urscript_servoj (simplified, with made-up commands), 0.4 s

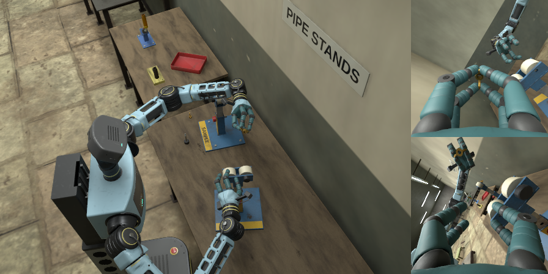R joints 48 51 -47 112 -49 41 -89, 464 -12 1118, 10 99 -9, 50 -13 -85, 42, tips 19 -29 131, 19 29 131, -19 29 131, -19 -28 131. L joints 85 47 -74 64 -11 79 133, 558 143 1215, -8 -100 0, -54 4 -84, 0, tips 18 6 130, 19 -7 130, -19 -7 130, -19 7 131. Torso joints 687. Base. Camera 375 -831 2375, 2 64 -77, 99 -13 -8
right: servoj([0.8433, 0.8844, -0.8256, 1.9595, -0.8622, 0.7095, -1.5518])
right: rq_move(160)
right: set_thumb([0.019, -0.029, 0.131])
right: set_index([0.019, 0.029, 0.131])
right: set_middle([-0.019, 0.029, 0.131])
right: set_ring([-0.019, -0.028, 0.131])
left: servoj([1.4908, 0.8221, -1.2830, 1.1203, -0.1892, 1.3767, 2.3224])
left: rq_move(255)
left: set_thumb([0.018, 0.006, 0.130])
left: set_index([0.019, -0.007, 0.130])
left: set_middle([-0.019, -0.007, 0.130])
left: set_ring([-0.019, 0.007, 0.131])
set_torso([0.687])
set_base([0.000, 0.000, 0.0000])

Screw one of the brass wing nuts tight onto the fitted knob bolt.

right: servoj([0.7495, 0.7338, -0.6790, 1.6541, -0.9474, 0.9962, -2.4983])
right: rq_move(162)
left: servoj([1.3393, 0.8361, -1.4338, 1.1101, -0.1041, 1.3715, 2.7343])
left: set_thumb([0.018, -0.018, 0.115])
left: set_index([0.019, 0.032, 0.098])
left: set_middle([-0.019, 0.031, 0.098])
left: set_ring([-0.019, -0.032, 0.098])
set_base([0.000, 0.000, 0.0001])
